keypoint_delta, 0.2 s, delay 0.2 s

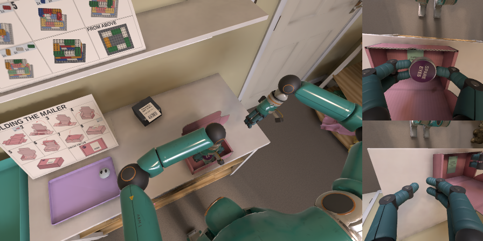R 313 730 398, -31 94 -16, -85 -34 -40, 15, tips 0 -17 146, 12 15 146, -12 15 146. L 107 789 263, 0 100 0, -90 -1 -43, 43, tips 0 32 129, 12 -28 130, -12 -29 130. Base. Camera 891, -1 87 49, 100 1 0

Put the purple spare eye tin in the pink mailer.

R500500500503502502496499498t500500500i500500500m500500500 L518559519515501508488500495t500495498i500505499m500504499 B500500500
